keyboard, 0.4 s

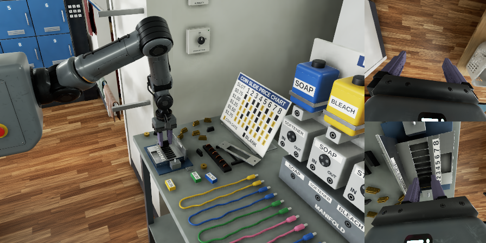R -80 723 1048, 0 100 0, -91 0 -40, 31. L -870 752 1265, 0 100 0, -93 0 -37, 94. Base. Camera 786, 0 51 86, 100 1 0

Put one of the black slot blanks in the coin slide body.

R> d1 f9 x31
